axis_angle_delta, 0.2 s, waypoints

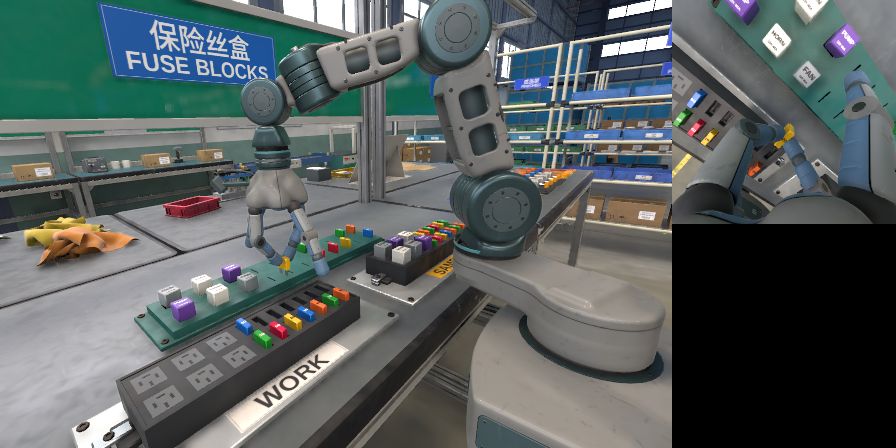R 505 152 106, 0 0 -100, -5 -100 0, 4, tips 0 -11 157, 105 0 152, 0 12 157, -105 0 152. Base. Camera 69 504 326, 62 -73 -29, -77 -64 -4

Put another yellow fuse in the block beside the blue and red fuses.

position: -2.9 4.9 0.0; rotation: 0.64 0.71 0.30 0.3; gripper: 0.0; thumb: 0.0 0.8 -0.5; index: -0.5 0.0 0.3; middle: 0.0 -1.5 -0.8; ring: 0.5 0.0 0.3
base: 0.0 0.0 0.0
